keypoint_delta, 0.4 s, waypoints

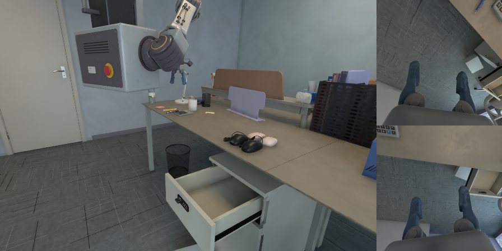R -56 100 1070, 0 100 0, 81 0 -59, 72. L -331 147 1297, 0 100 0, 81 0 -59, 72. Base. Camera 1073, 0 31 95, 100 0 0

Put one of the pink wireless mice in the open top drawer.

R501500499 L501500499 B500500500
